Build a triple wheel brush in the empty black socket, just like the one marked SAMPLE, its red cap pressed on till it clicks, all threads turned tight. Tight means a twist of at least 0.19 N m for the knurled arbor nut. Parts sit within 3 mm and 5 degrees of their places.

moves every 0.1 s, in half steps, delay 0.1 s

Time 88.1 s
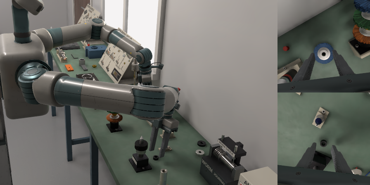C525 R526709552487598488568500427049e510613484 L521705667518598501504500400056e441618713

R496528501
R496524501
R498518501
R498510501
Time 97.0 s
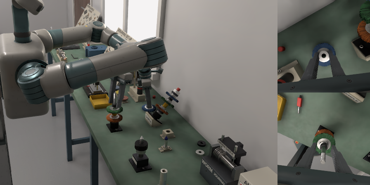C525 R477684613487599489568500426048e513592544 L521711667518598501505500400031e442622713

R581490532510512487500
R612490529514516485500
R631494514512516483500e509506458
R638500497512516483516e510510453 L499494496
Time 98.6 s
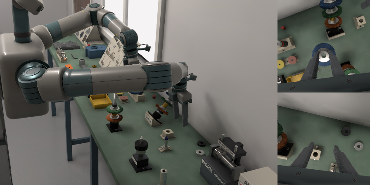C525 R561696595516598508544500410064e517605514 L500670639518598503522499402031e441594708

R608554447504508489500 L423422408501484502500
R597552452504508489500 L421436402501484502500
R574544462503506490500e505538504 L421460402500482500500e526446435
R551534474502506493500 L425482406498482501500e530458433
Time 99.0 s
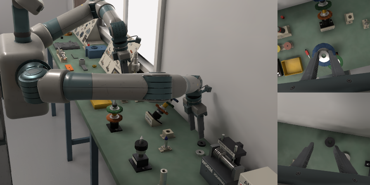C525 R578705586522597509540500408064e518614512 L487659623517598506532500405031e444583698

R528518487 L435502424498486501500
L451512444498490501500
R501500502500500497500 L470510470
hold
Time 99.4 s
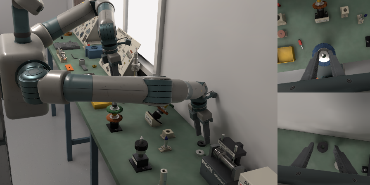C525 R582708584524597510538500408064e518615512 L478660612517598507538500408031e448579690

R497496502 L493500498
hold
hold
hold
hold
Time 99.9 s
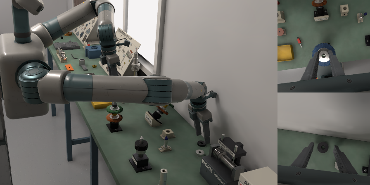C525 R582708584524597510539500408064e518615512 L478661612516598507538500408031e449579689

hold
R495496504 L497498502
hold
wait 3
L497500502
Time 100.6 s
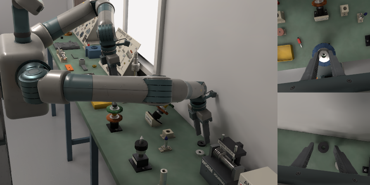C525 R582708585524597510539500408064e518615512 L478661612516598507538500408031e449579689

hold
L494502502
L496504501
L496508501
L497510500
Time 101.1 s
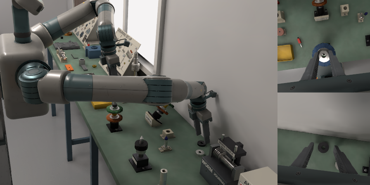C525 R582708585524597510539500408064e518615512 L477661613516598507538500408031e449580690

L497512500
L498512501
L497510502
hold
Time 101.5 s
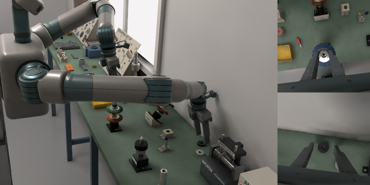C525 R582708585524597510539500408064e518615512 L477664613516598507538500408031e450581689

hold
hold
R497506500 L497524500
R496516501 L497548500
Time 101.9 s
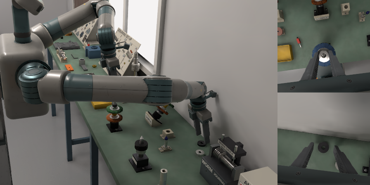C525 R582708585524597510539500408064e518615512 L477665613516598507539500408031e450582690

R496526501 L497568500
R497526502 L498568501
R497522500 L496550501
R497516500 L496528501500500500525
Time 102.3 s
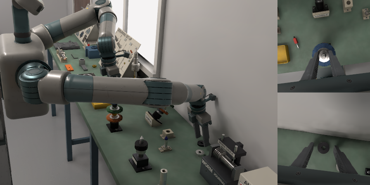C525 R582713585524597510539500408064e518618513 L477676613516598507539500408031e453589689

R497508500
R496504501
hold
hold
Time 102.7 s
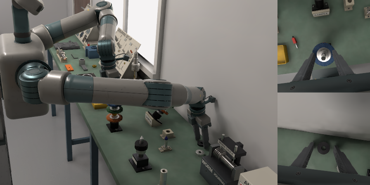C525 R582714585524597510539500408064e518619513 L477678613516598507538500408056e454590689

hold
R498496501500500500460
R498496501500500500460
R497496500500500500460
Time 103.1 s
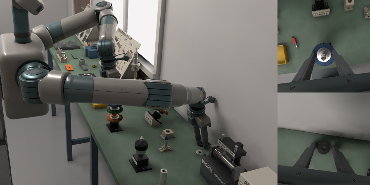C525 R582714585524597510539500408039e518619513 L477678613516598507538500408056e454590689

R497498500500500500490
R497496500500500500490
R497496500500500500490
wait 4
R484480505 L513492518502490496500
R467460510 L532484536502480493500e487488512
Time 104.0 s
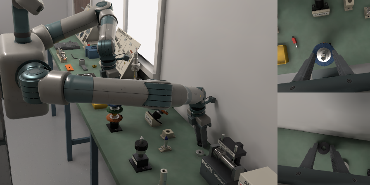C525 R582714584524597510539500408039e518619513 L477678613516598507539500408056e454590689

R444434515500502500500e496450488 L553478560506470488500e480482520
R424416519500504500500 L567478580508464487500e476484525
R410408523500506500500 L574486595509460486500
R401408524498506501500 L578496604511458484486
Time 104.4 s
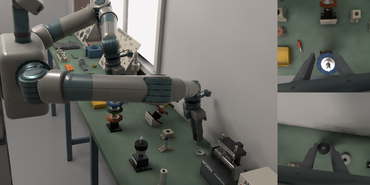C525 R573703587525596510537500407039e517609509 L487675623520597513554500416056e450587693

R395412526498506501500 L578506611512458486500
R393414528e487438500 L576514615513458488500
R389418528498504501500e486436505 L573520618513458488500
R386420528500506503500 L569526618513460488500
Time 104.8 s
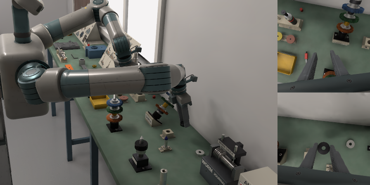C525 R556689592525596509534500406039e514597508 L501676641522594525573500432042e448589697

R382426529 L564532619514460489500
R380430530501506502500 L562538619516462491500e510532503
R378436531 L559544618516462491500e513536500
R377440532498506501500 L558548617516464491500e516538495
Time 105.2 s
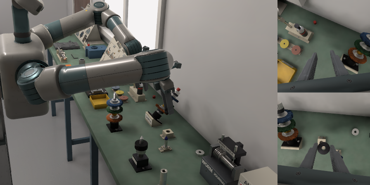C525 R534675597526596508531500405039e512588510 L514683664519590538589501454042e448594699

R374444532498506501500 L552552616516462491500e519550496
R372450533498506501500 L549554616515462494500e523556490
R370456533 L542560616516462495500e526562485
R367464532500506503500 L537562612516464495500e528566481
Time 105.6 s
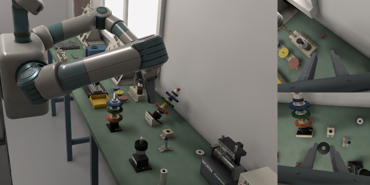C525 R516668602526596507528500404039e509578518 L522691681513587548596500472042e452602698

R367470532 L529564606516466495500e527568480
R367478532500506503500 L524560595515470496500e528568477
R372488533500506500500 L515552574513476498500e525556474
R382498529 L510538553509482498500e519544478
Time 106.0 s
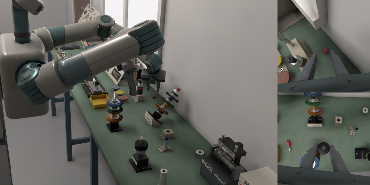C525 R494663608526596506525500403039e505570531 L528702699504582557600501492042e456613695

R405504524501504502500 L504522529506490498500
R429506516
R459504508
hold
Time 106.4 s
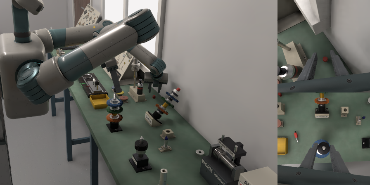C525 R478664612526596506522500403039e502567542 L529706705501580560600500499042e457615694

hold
hold
hold
hold
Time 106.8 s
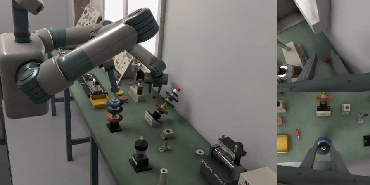C525 R477664613525597506522500403039e502567542 L529706704501580560600500499042e457615694

hold
R498498497
L498496497
hold
R499498498
L499498498
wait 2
R499500498
R499502498
R499506498
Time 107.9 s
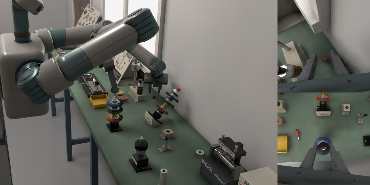C525 R478664613525597506522500403039e502567542 L529706704501580560600500499042e457615693

R499510498
R496512498
R496512498
R497510500
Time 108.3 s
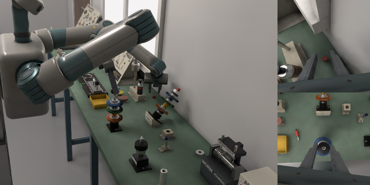C525 R477666612525597506522500403039e503569543 L529706704501580560600500499042e457615693

R499506498
hold
hold
hold
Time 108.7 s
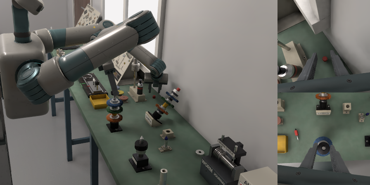C525 R478667612525597506522500403039e503569543 L529706704501580560600500499042e457615693

R497512500
R497526500
R497538500e508522517
R499538498
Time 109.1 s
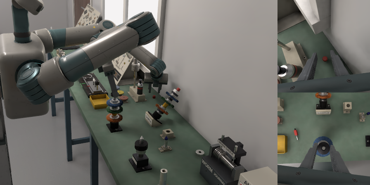C525 R477671612525597506522500403039e504571545 L529706704501580560600500499042e457615693

R499528498
R499516498500500500525
hold
hold
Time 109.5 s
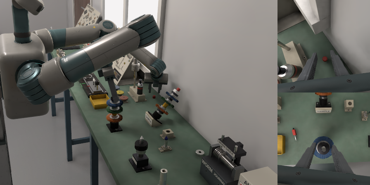C525 R478675612525597506522500403064e504573546 L529706704501580560600500499042e457615693

hold
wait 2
R518492504500498500500
R542486509498496501500
R577482510500492503500
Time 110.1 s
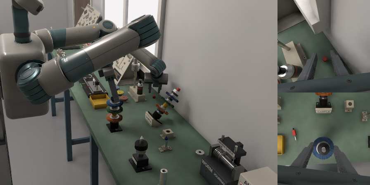C525 R480674613525597506523500403064e505574545 L529706704501580560600500499042e457616693

R604482505499490506500
R621486492499486506500
R626494478498486507497e525536416
R624504465498484507500e523540418
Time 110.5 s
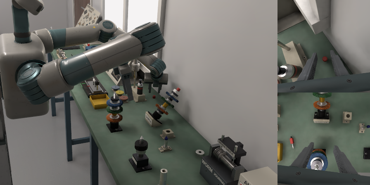C525 R499672613520598506530500405064e509579531 L529706704501580560600500498042e457616693

R622514456498484507500e521544422
R618522447498484507500e519550426
R616528441496484505500e516552428
R612534436496482505500e514554435
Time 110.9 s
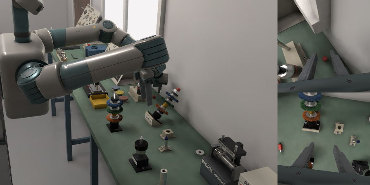C525 R520676604515599507539500408061e512586518 L529706704501580560600500499042e457615693

R608536434496482505500e511552442
R604540432496482505500e510552450
R602544429496484505500e509552458
R600548427496484505500e508550467
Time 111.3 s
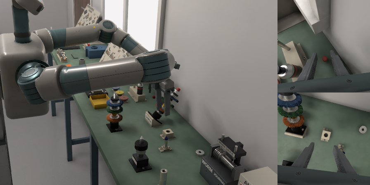C525 R539683593510599506549500413061e514595508 L529706704501580560600500499042e457615694

R598552427495484506500
R596554428494484505500
R593556428494484505500
R593560428495482504500
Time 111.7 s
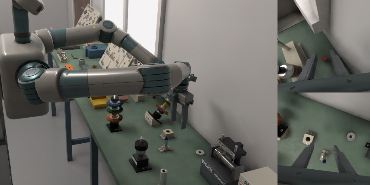C525 R555692580505600504557500418061e515604503 L529706704501580560600500498042e457615694

R589560428495482504500
R582560433495484504500e510550517
R574556439495486504500
R558546454497490502500
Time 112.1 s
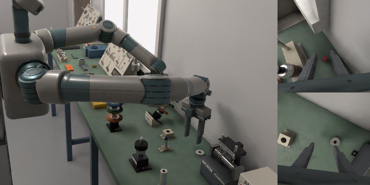C525 R570703568501600501565501424061e516612504 L529706704501580560600500498042e457615694

R540532467496492501500
R522516483
hold
hold
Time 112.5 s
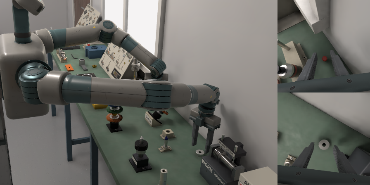C525 R576708563500600500568500426061e517616506 L529706704501580560600500499042e457615694

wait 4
R497496502
hold
hold
hold
R496506501
R496518501
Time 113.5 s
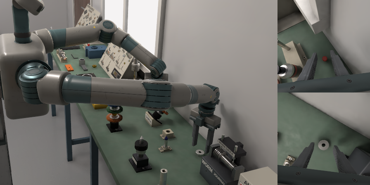C525 R576707563500600500568499426061e517616506 L529706704501580560600500499042e457615694

R496528501
R498530501
R498526501
R498518501
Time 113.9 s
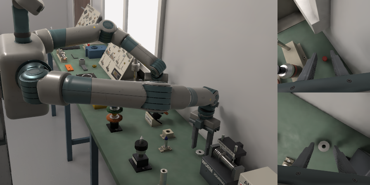C525 R576712564500600499568500426061e517619507 L529706704501580560600500499042e457615694

R496510501
hold
R496502501
hold
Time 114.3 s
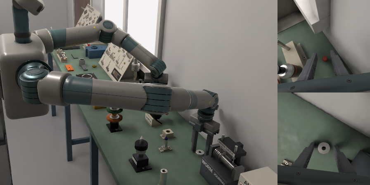C525 R576714564500600500568500426061e517620507 L529706704501580560600500499042e457615694

R497498500503500500460
R497496500503500500460
R497496500500500500460
R497496500500500500490
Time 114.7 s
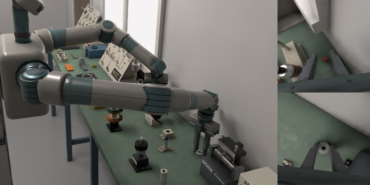C525 R576715564500600501568501426036e517620506 L529706704501580560600500499042e457615694

R498498501499500498490
R498496501500500500490
hold
R496496501
